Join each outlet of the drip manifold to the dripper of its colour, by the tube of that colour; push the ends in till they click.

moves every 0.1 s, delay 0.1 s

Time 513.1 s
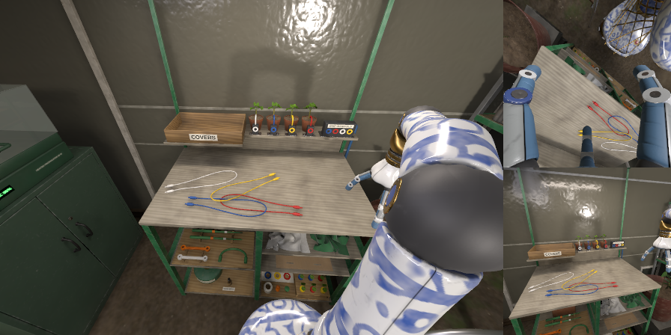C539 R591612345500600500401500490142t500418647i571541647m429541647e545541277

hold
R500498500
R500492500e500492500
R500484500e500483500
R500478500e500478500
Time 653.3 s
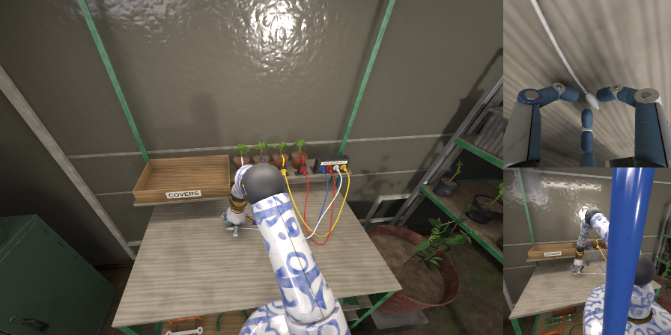C539 R481699385486599508418492443029t500478633i519512633m480511633e507578327

R501506502t500503500m504498500
Rt500503500i495497500m504498500
R500501500t500504500i495497500m504497500
R500501499t500504500i495497500m504497500
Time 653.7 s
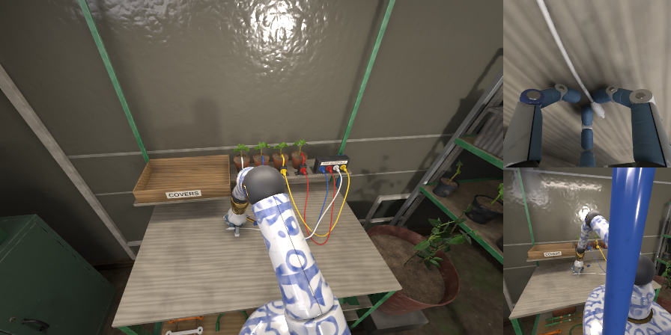C539 R481702386485599508419493442019t500482633i514508633m485509633e507580328

Rt500504500i495497500m504497500
R500501500t500505500i500500499m505498500
R500502501t500505499m501501499
Rt500505499m501501499
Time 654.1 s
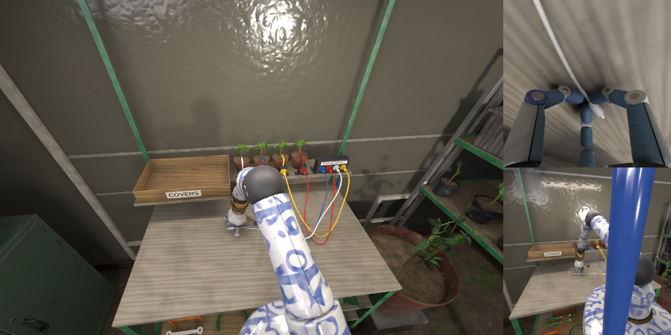C539 R481702386485599508419493442011t500487633i512506633m487506634e507580328

Rt500505500
Rt500505500
Rt500505500
R500501499t500505500
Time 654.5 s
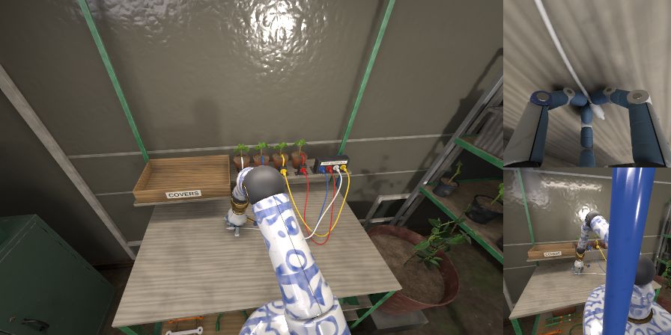C539 R481702386485599508419493442009t500492633i512508632m486507633e507580328

Rt500505500
Rt500506500
Rt500504496i495496497m506497496
Rt500511490i485490489m516491488
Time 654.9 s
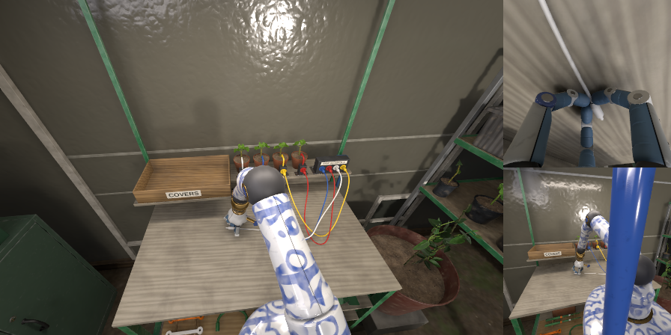C539 R481702386485599508419493442007t500497634i512509633m486507633e507580328

Rt500517483i477485479m523487479
R500497500t500518483i477485478m522489480
R500494500t500517484
R500490498t500517485m521489480
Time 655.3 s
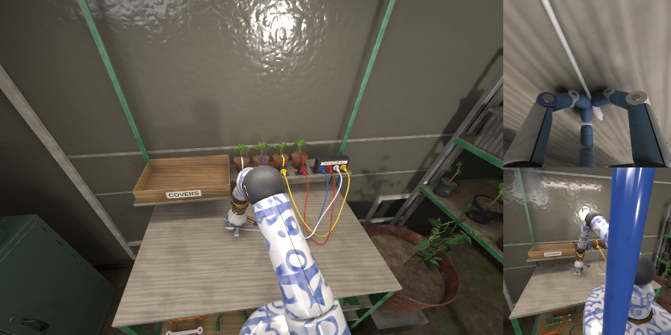C539 R481701386485599508419493442000t500498631i510509631m491504630e507579328

R501486495t500516486i479485481m519490482
R501481490t500512490i483487486m515492487
R502477486t500509493i488490491m511494492
R502471482t500508494i489491492m509495493
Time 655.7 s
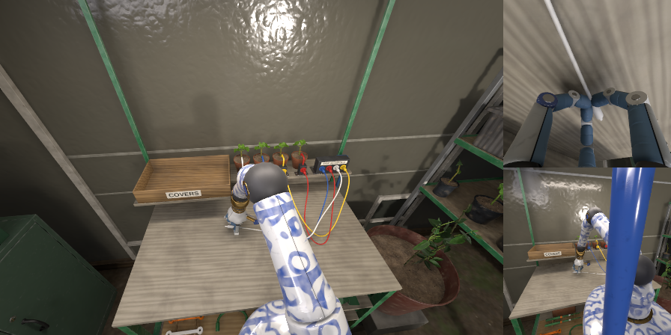C539 R481695382485599508419493442000t500498632i510509631m491504631e508572323

R502470482t500509493i488490491m511495492
R501481488499500500500t500512491i485489488m514493489e500485485
R501493496t500514489i483487485m516492486
Rt500515488i481487484m517491485
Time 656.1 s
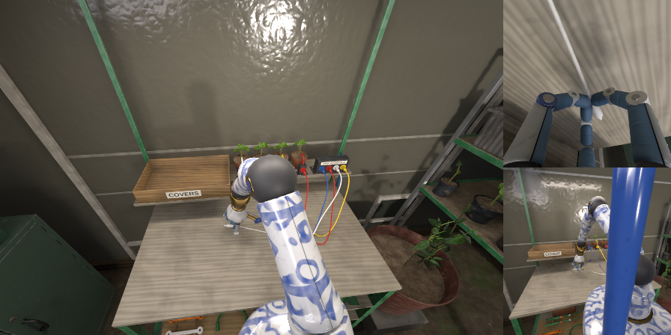C539 R482685377485599508419493442001t500498632i510509632m491504631e509565317

Rt500515487i481486483m518491484
hold
Ri480485482m519490483
Rt500516486i480485481m519490482
Ri479485481
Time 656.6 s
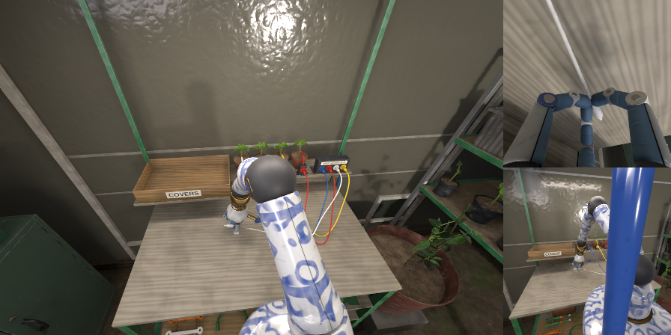C539 R482685377485599508419493442000t500498632i510509632m491504631e509565317

Rt500516485i479485480m520489481
Rt500517485
Ri478484479m520489480
Rm521489480
Rt500517484i478484478m521489479
Rt500518484i477484478
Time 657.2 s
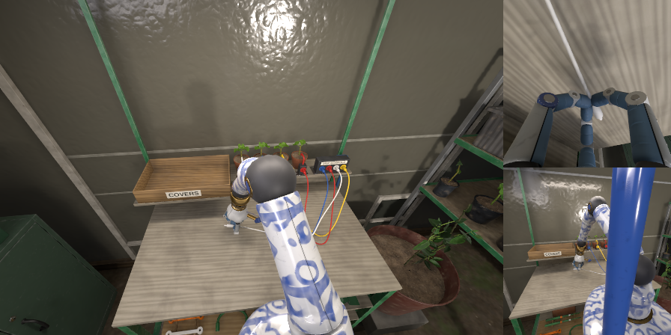C539 R482685377485599508419493442000t500499632i510509632m492504631e509565317

Rt500518483i477484477m522488478
hold
hold
hold
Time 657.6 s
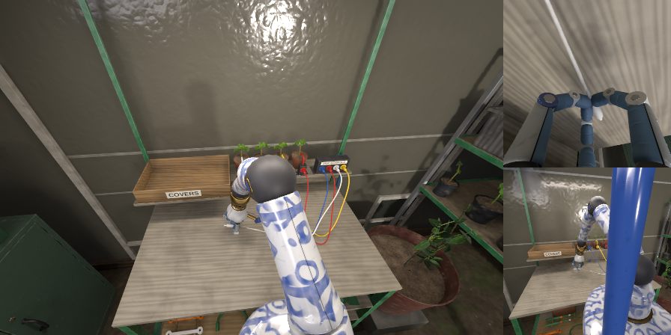C539 R482685377485599508419493442000t500499632i510509632m492504631e509565317

hold
hold
hold
hold
Ri477483477
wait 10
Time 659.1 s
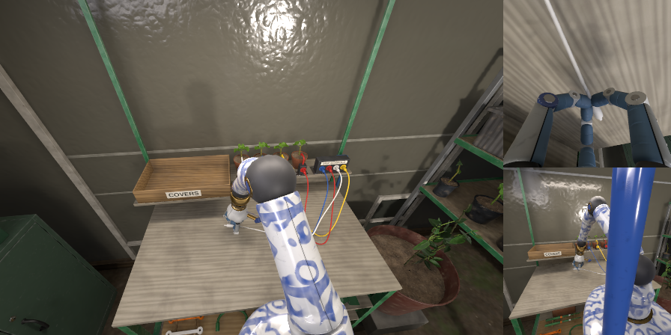C539 R482685377485599508419493442000t500499632i509509632m492504631e509565317

hold
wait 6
R500490498t500520481i475482474m524487475
R500478495500502500500t500521479i474481471m525486472
R502469494498509501500m525486471
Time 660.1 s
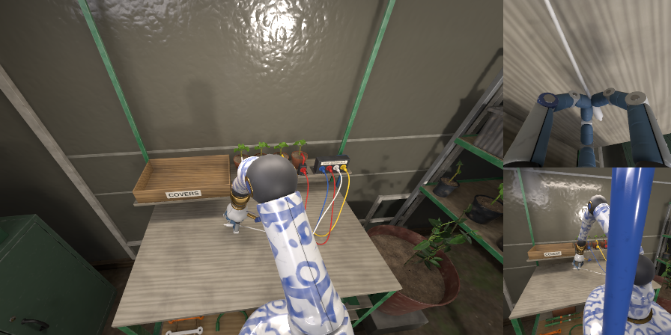C539 R482680376485599508418493443000t500499632i509509632m492504631e509562314

R503465495495517502500
R504462496492524503500t500521479i474481471
R505460497491529505500
R506461499492531506500
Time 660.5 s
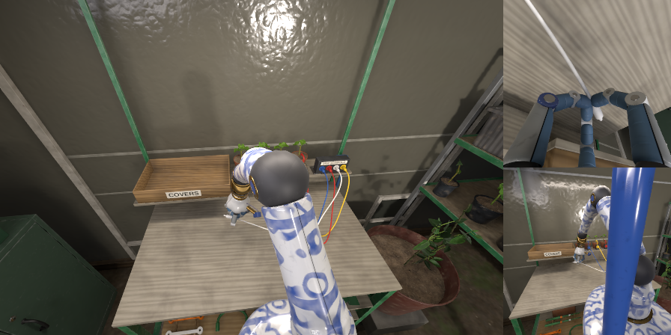C539 R484664374482598504405484475000t500499632i509509631m492504631e512555306

R508463502493532507500
R510466506494531508500
R512468511494532509500
R514476519495531509500e505497498
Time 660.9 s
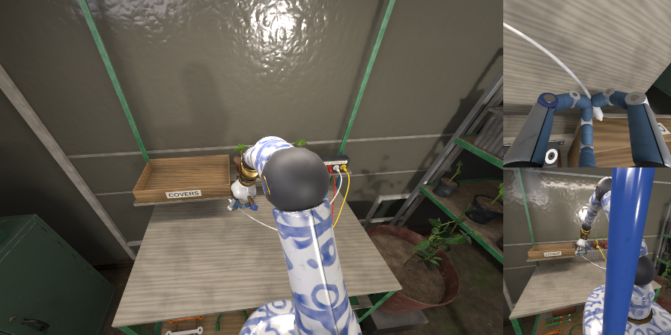C539 R488648376473596506407472524000t500499632i509509631m492504631e517551301

R516486528497531509500
R513500534499529509500
R510512535500525508500
R506518532500517505500
